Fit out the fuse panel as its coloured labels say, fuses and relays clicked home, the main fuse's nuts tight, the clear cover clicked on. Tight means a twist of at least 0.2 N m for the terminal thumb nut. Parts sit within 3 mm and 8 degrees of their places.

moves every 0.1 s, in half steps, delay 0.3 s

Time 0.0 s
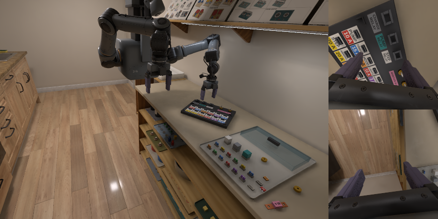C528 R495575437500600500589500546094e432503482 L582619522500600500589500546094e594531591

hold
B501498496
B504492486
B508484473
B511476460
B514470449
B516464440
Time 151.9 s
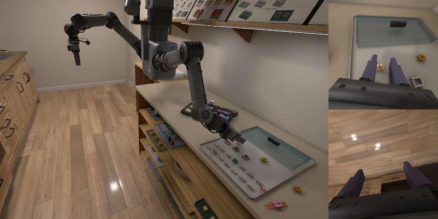C528 R347575550500600500541500409094e395504610 L607632424581554522526500403031e531535446

hold
L502500501
hold
hold
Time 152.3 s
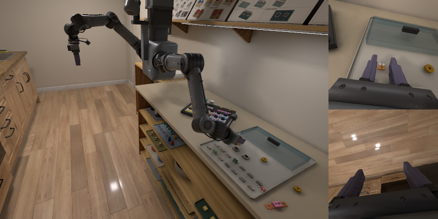C528 R347575550500600500541500409094e395504610 L606633425577550539545500411031e532543444

L500512500
L498524499
L500524500
L500518500
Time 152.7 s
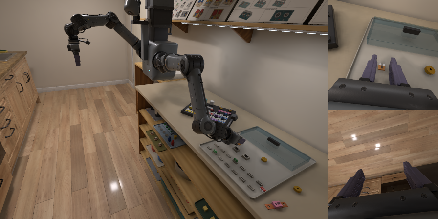C528 R347575550500600500541500409094e395504610 L606633425577550539545500411031e533544444

L500510500
L500504500
hold
L500504500500500500469
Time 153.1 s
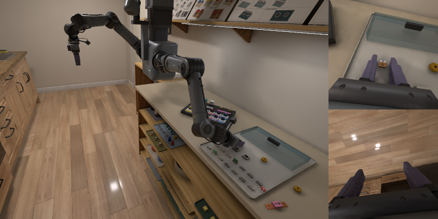C528 R347575550500600500541500409094e395504610 L606637425577550539545500411031e533547443

hold
hold
L497504500
hold
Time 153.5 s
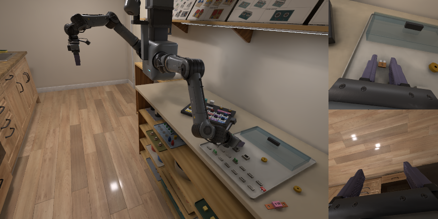C528 R347575550500600500541500409094e395504610 L606637425578550539545500411031e533548443

hold
hold
hold
L498490499
